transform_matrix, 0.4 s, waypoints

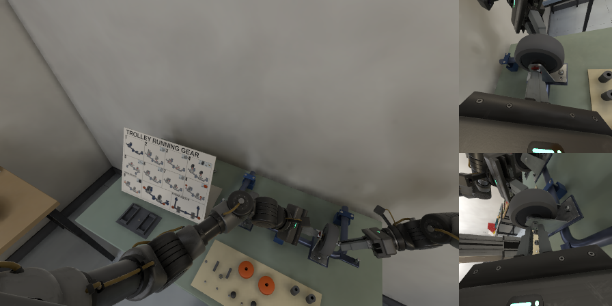R 422 -305 136, -16 91 -38, 64 -20 -74, 12. L 450 -215 136, 7 -82 -56, -83 26 -49, 0. Base. Camera 130 13 816, 68 10 -73, 15 -99 0
right matrix: 0.749 0.644 -0.157 0.422 0.359 -0.196 0.913 -0.305 0.557 -0.740 -0.378 0.136; gripper: 0.012
left matrix: -0.551 -0.831 0.074 0.450 -0.504 0.261 -0.823 -0.215 0.665 -0.491 -0.563 0.136; gripper: 0.000
base: 0.000 0.000 0.000

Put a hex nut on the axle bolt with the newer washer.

right matrix: 0.942 0.179 -0.285 0.423 0.298 -0.048 0.953 -0.305 0.157 -0.983 -0.099 0.135; gripper: 0.000
left matrix: -0.553 -0.830 0.071 0.449 -0.499 0.262 -0.826 -0.218 0.667 -0.492 -0.559 0.136
